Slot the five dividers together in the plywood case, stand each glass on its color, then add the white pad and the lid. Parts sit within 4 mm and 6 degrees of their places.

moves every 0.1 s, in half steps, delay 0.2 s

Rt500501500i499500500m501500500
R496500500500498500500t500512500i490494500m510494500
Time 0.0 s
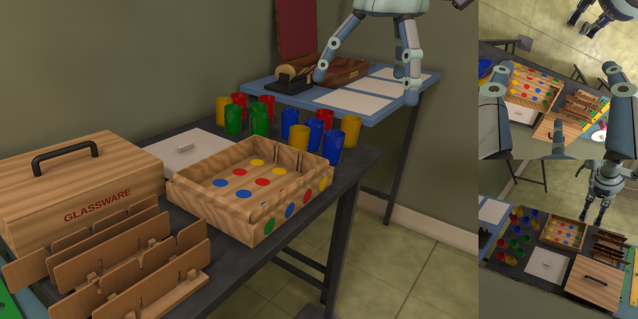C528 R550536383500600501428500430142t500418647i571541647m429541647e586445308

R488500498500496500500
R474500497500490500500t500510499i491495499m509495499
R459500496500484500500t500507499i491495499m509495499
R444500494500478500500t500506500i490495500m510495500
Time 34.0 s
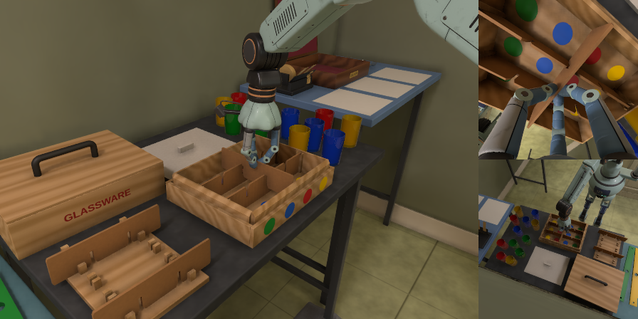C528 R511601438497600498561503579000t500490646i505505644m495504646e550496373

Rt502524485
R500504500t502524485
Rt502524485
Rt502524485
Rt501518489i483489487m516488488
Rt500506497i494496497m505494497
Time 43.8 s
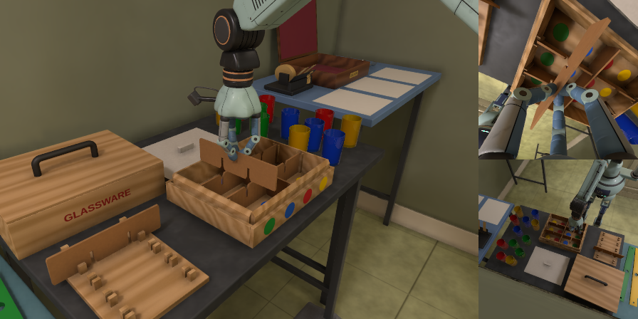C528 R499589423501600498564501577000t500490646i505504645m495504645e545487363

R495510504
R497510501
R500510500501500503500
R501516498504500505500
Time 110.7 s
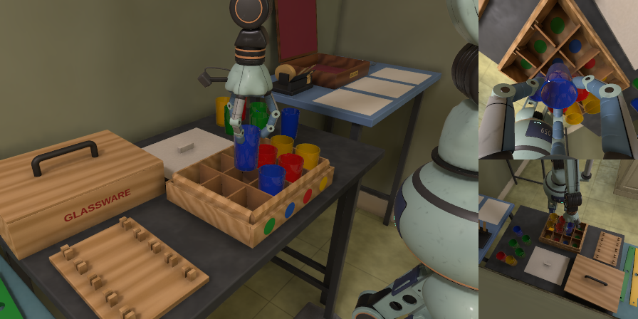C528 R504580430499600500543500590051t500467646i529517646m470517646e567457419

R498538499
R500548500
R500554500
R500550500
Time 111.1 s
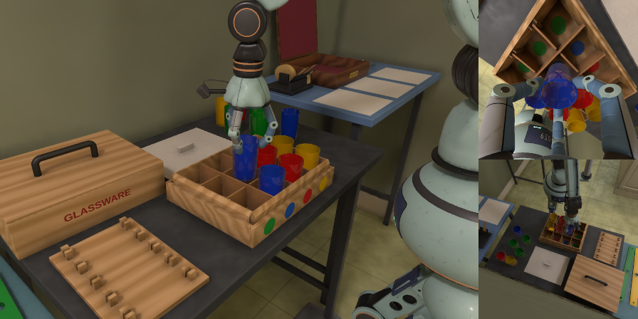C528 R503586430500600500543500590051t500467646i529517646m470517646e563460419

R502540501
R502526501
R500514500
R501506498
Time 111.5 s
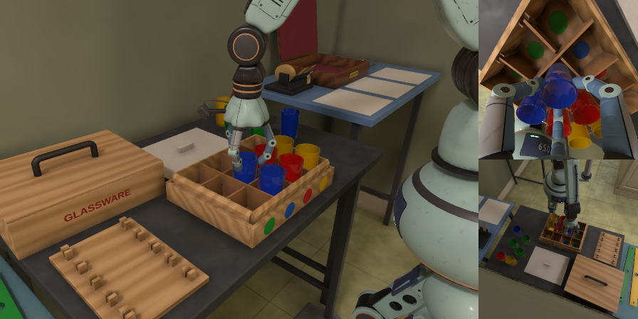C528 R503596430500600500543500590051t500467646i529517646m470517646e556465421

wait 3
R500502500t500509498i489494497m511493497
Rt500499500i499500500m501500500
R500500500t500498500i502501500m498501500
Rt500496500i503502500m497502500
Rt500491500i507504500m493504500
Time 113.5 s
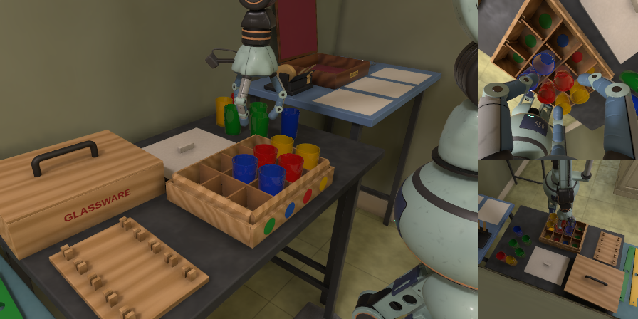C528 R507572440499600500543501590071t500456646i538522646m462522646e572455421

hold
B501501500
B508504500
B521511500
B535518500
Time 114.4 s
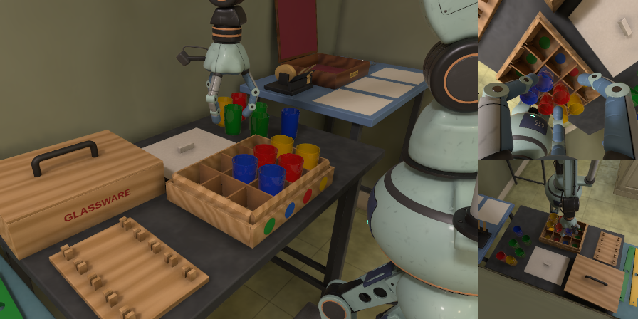C528 R489572440499600500543500590071t500456646i538522646m462522646e558455420

B524512500
hold
hold
hold
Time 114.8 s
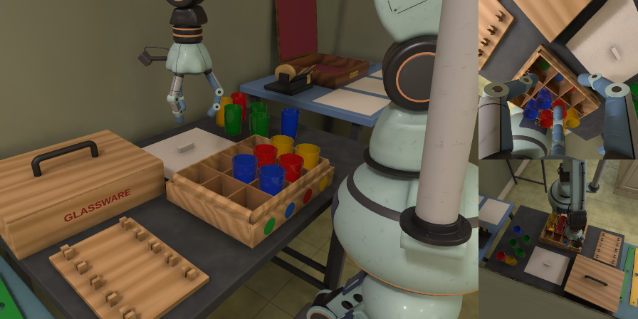C528 R472572440500600500543500590071t500456646i538522646m462522646e539455420

hold
hold
hold
hold
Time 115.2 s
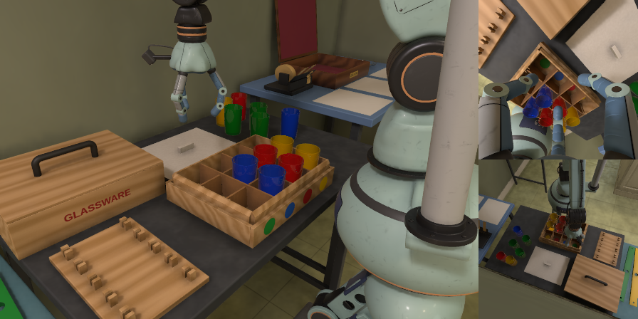C528 R474572440499600500543500590071t500456646i538522646m462522646e540455420

R502500501
R503500515500498500500
R506500535500496500500
R515500563500492500500
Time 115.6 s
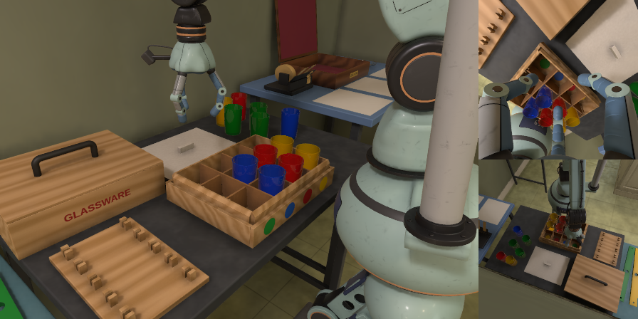C528 R474572440499600500543500590071t500456646i538522646m462522646e540455420

R522500588500488500500
R522500604500486500500
R522500608500486500500
R524500609503484499500
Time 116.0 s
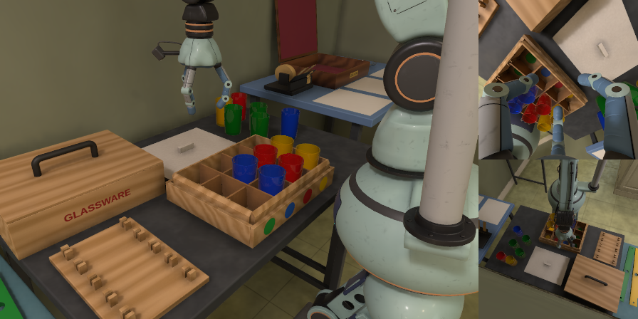C528 R478572456499600499537501593071t500456646i538522646m462522646e540455425

R524500609503484499500
R524500609502486501500
R525500608502486501500
R526500610503486499500
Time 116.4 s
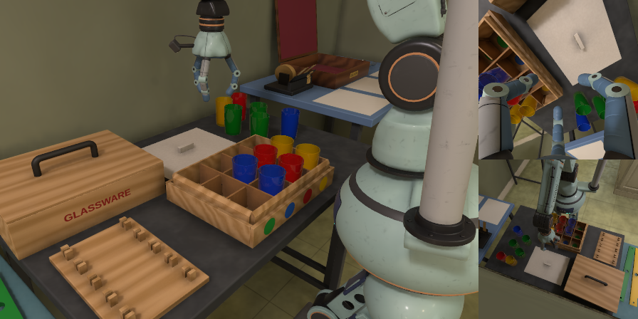C528 R483572480499600500526500597071t500456646i538522646m462522646e539458434

R525500608501486498500
R523500607500486500500
R524500609502484501500
R523500611503484499500
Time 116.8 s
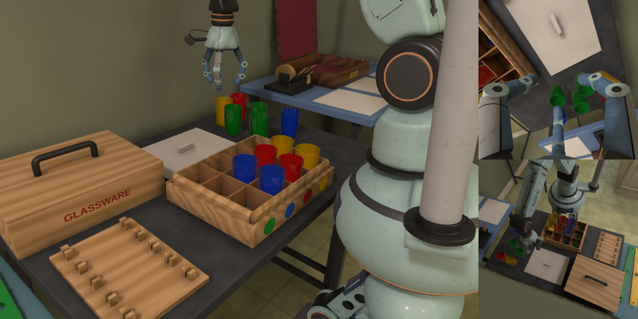C528 R488572503500600500515500599071t500456646i538522646m462522646e538464445

R523502607503486499500
R522514604502486501500
R523528602502486501500
R523546599503488499500
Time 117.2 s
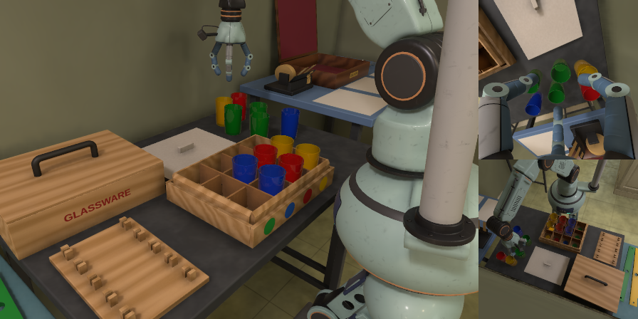C528 R494572527500600500504500600071t500456646i538522646m462522646e537473458

R520560591503488499500
R518568583500488500500
R516568578502490501500
R512558561502492501500
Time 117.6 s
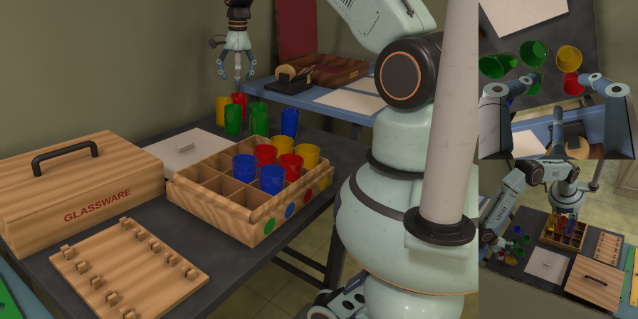C528 R498582548500600500494500600071t500456646i538522646m462522646e537488473

R509542542
R504522521503498499500
hold
hold
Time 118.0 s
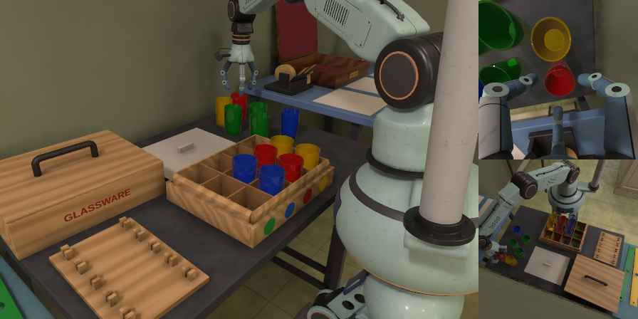C528 R501593560500600500489500599071t500456646i538522646m462522646e537506483

hold
R498510499
R497520498499500502500
R497528498
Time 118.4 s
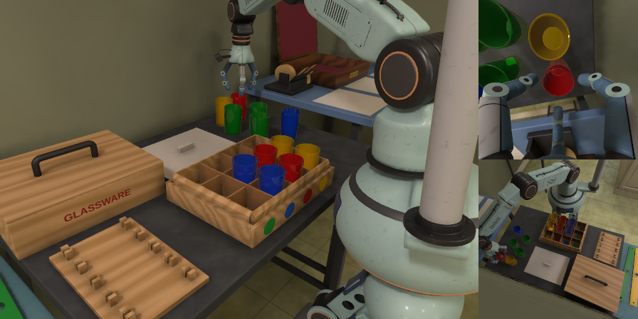C528 R501594560500600501489499599071t500456646i538522646m462522646e537507484

R498526499t500506500i495497500m505497500
R500522500t500512500i490494500m510494500
R500516500t500512500i490494500m510494500
R500508500t500512500i490494500m510494500
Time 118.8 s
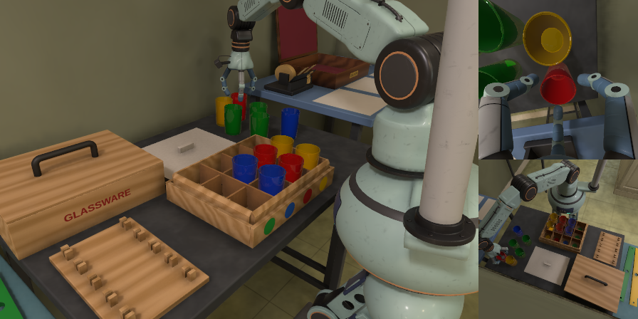C528 R501599560499600501489499599069t500457646i537522646m463521646e537509484

Rt500501500i499499500m501500500
Rt500507498i491494497m509495497
Rt500514495i482489493m518490493
Rt500518493i477486490m523487490
R500502500
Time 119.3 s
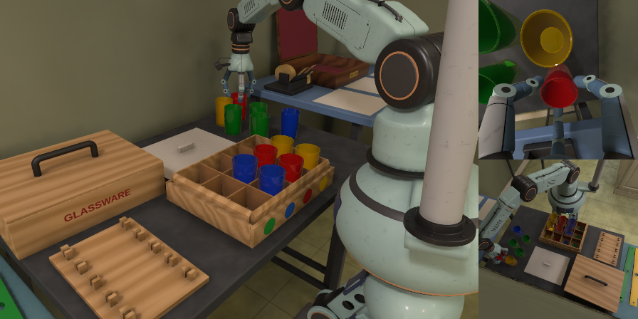C528 R501600560499600501489499599053t500466647i530518647m470517647e537510485

hold
Rm521488491
hold
R500498500
R500486500
R500470500
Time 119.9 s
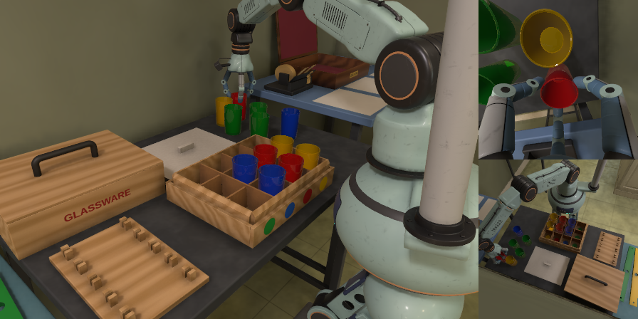C528 R501601560499600501489499599051t500467646i530518646m471517646e537510485

R500448500
R500430500
R500420500
R500422500
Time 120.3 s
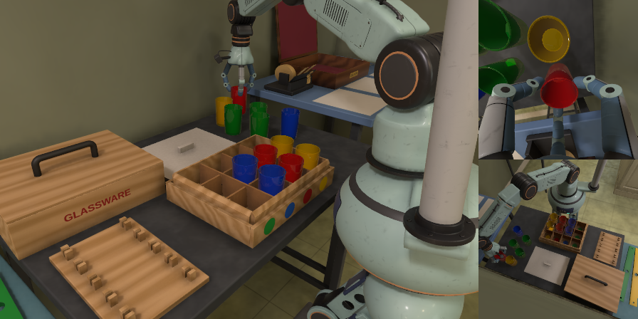C528 R501595560499600501489499599051t500467646i530518646m471517646e537507484

R500434496
R500446488
R501468466
R500488438i479485491
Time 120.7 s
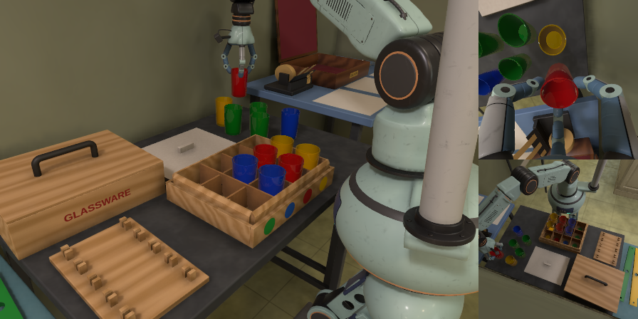C528 R501577559499600501489499599051t500467646i530518646m471517646e538500481

R500496413
R502498398
R503500392
R503500392
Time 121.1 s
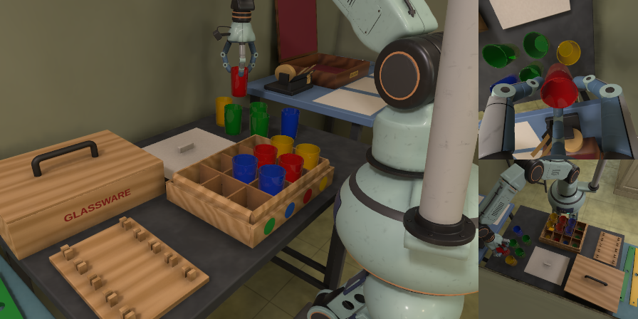C528 R501574544499600501489499599051t500467646i530518646m471517646e539486473

R502500394
R500500393
R500500393
R501498391
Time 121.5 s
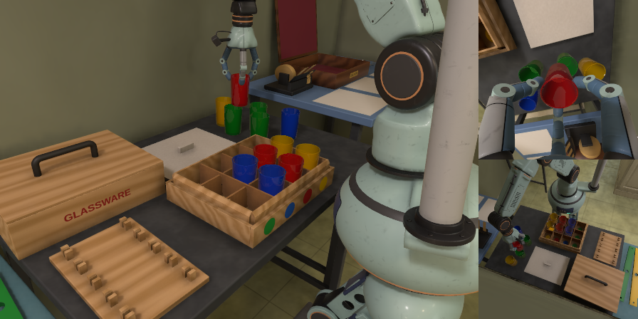C528 R501575521499600501489498599051t500467646i530518646m471517646e541470457

R502498394
R502500394
R502500394
R500498393
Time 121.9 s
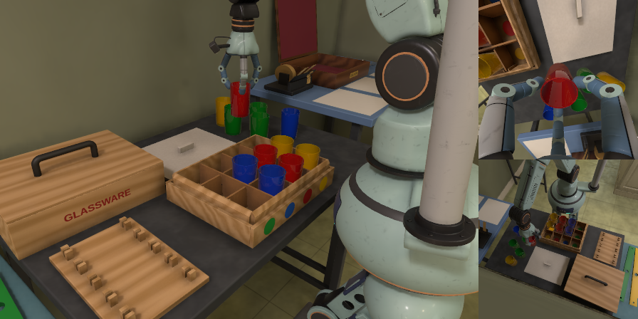C528 R501575498499600501489499599051t500467646i530518646m471517646e543460444

R502498394
R502500394
R501506400
R500512413
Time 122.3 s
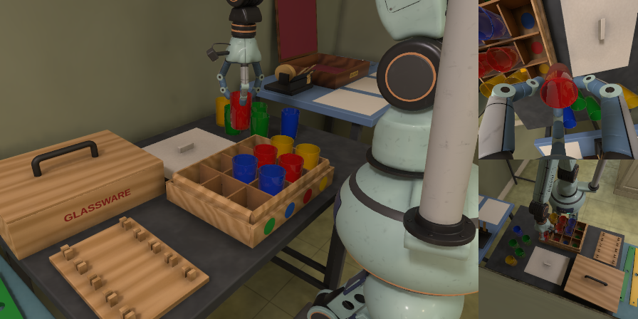C528 R501575474499600501489499599051t500467646i530518646m471517646e548454431

R501520441
R502524464
R502518485
R499506497
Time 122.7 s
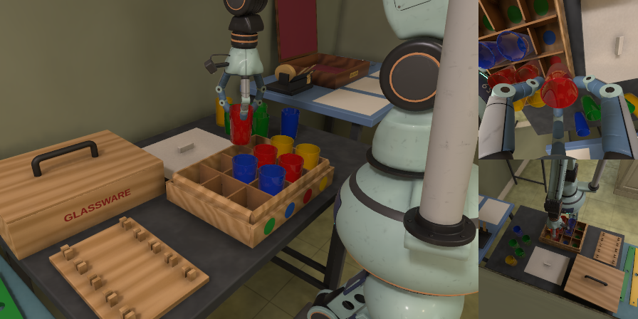C528 R501577459499600501489499599051t500467646i530518646m471517646e550451424

hold
hold
R501506498
R500516496499500502500
R500528496
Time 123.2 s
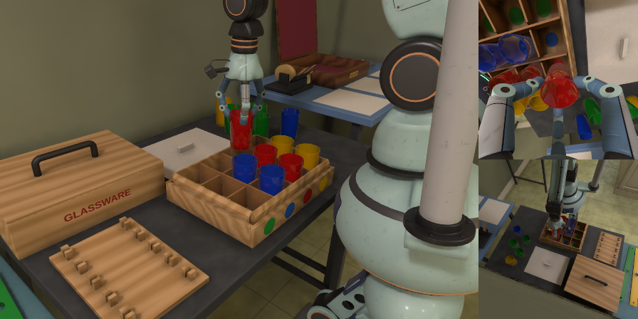C528 R501580457499600500489499599051t500467646i530518646m471517646e549451424

R501540498
R501550498
R500552500
R500548500
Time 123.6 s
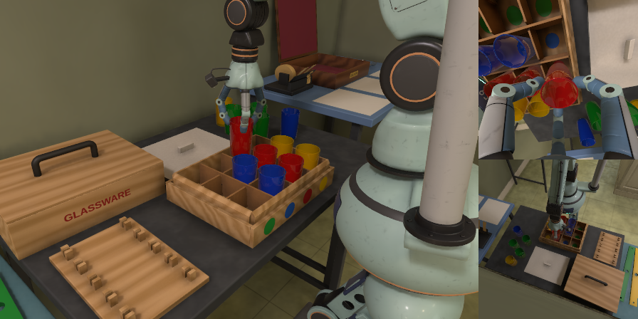C528 R502586456498600500489500599051t500467646i530518646m471517646e546453427

R500540500
R500526500
R503514499
R500506500
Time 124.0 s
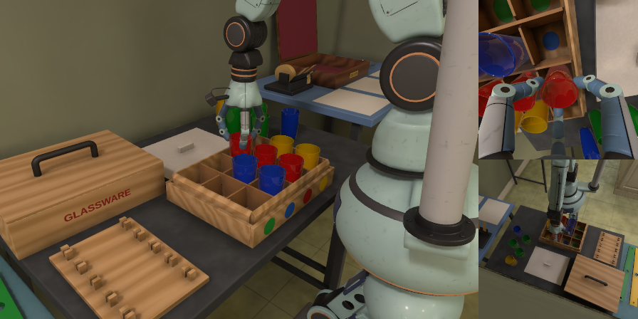C528 R501596456498600500489500599051t500467646i530518646m471517646e538458431

R500502500
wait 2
Rt500509497i489492496m510494497
R500500500t500501500i499500500m501500500
Rt500498500i502501500m498501500
Rt500496500i503502500m497502500
Rt500491500i507504500m493504500
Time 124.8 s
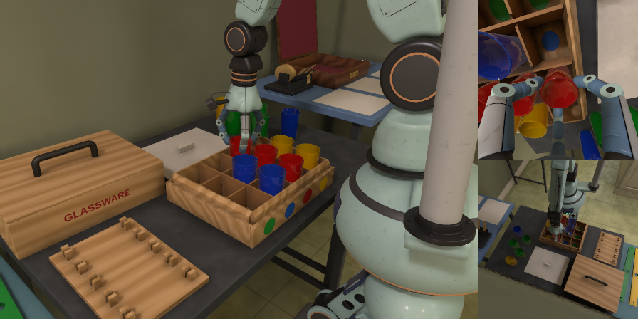C528 R501598456498600500489500599053t500466646i531518646m471517646e537459432

R500496500t500491500i507504500m492504500
R500484500502500501500t500495500i504502500m495503500
R500474500
R503472504
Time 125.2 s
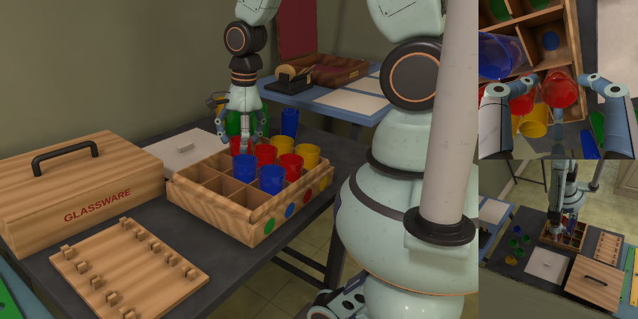C528 R501597456498600500489500599069t500457647i537522647m464521646e537459432

R503474511500498500500t500499500m499501500
R508484532500494500500
R515496556498492499500
R522500581498488499500
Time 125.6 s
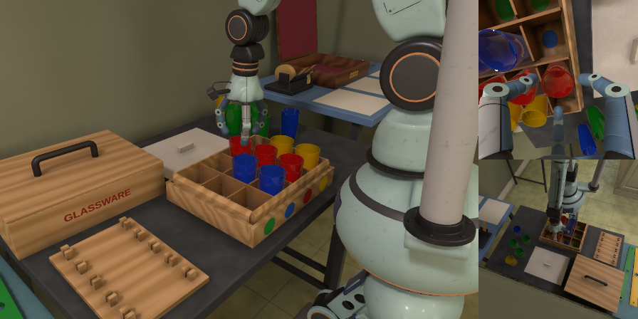C528 R502591458498600501488499599071t500456646i538522647m463522646e542456430

R526500597501486498500
R528500602503486499500
R527500600501486498500
R528500602501484498500
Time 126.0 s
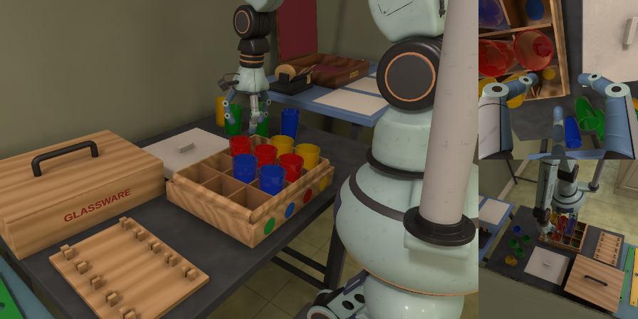C528 R506591474498600500480500598072t500456646i538522647m462522646e542458437

R527500604503484499500
R525502599503486499500
R523504586501488498500
R517512564501490498500
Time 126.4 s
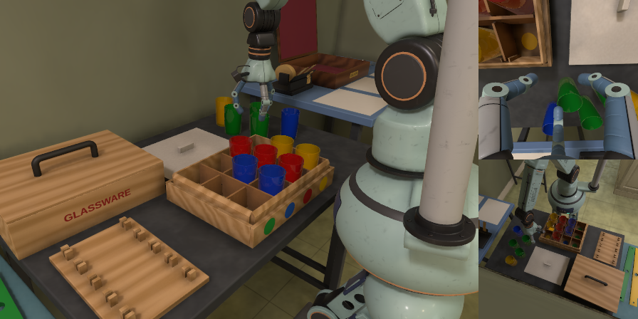C528 R513591498499600500468499595072t500456646i538522647m462522646e543462448

R510518540503494499500
R506512517
R503504504
R500500500500500500500
